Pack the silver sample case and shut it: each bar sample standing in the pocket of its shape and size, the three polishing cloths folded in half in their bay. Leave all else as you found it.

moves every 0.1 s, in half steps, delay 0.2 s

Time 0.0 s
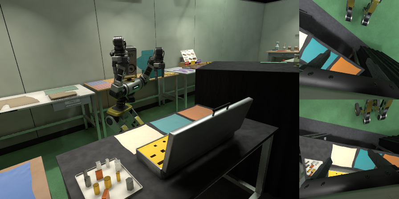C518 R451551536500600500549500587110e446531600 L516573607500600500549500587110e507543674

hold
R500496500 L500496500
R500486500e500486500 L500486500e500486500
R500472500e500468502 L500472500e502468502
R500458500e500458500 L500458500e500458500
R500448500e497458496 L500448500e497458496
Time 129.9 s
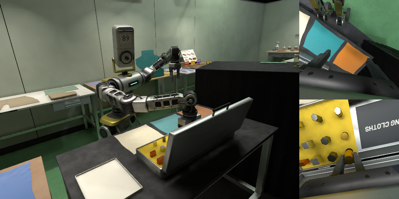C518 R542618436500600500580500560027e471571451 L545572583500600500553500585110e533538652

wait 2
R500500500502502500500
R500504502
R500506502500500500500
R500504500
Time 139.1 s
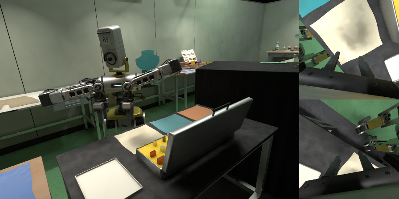C518 R423611495500600501514499599055e352568487 L465611489500600500486500401057e532537507

B448500500
B457500499
B471500500
B488500500
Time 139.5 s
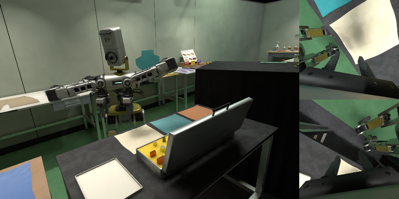C518 R420611518500600500514500599055e349568509 L462611512500600500486500401057e529537529

B499500504
B502500512
B501500521
L502500502 B500500530
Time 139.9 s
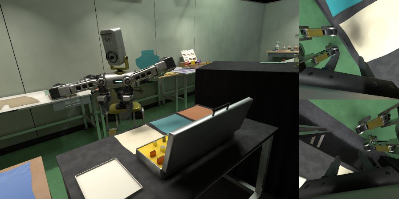C518 R419611525500600500514500599055e349568516 L461611519500600500487500401057e528537537

L502500500 B500500539
R502500500 B499500547
B499500555
B499500561
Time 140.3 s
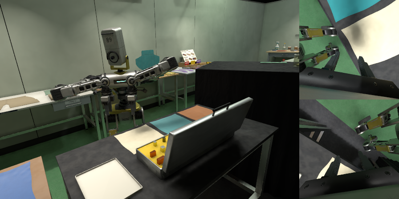C518 R426611523500600500505500600055e356568508 L468611521500600500495500400057e534537545

B500500567
R500500500500498500500 B500500572
B500500576
L502500502 B500500579
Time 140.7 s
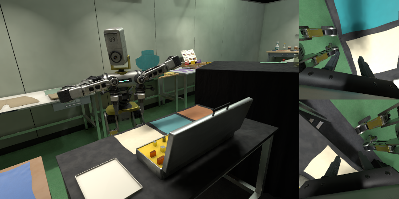C518 R440611523500600500487500599055e375568496 L482611528500600500513500401057e542537564

B500500581
B500500581
B500500581
R500500500 B500500580
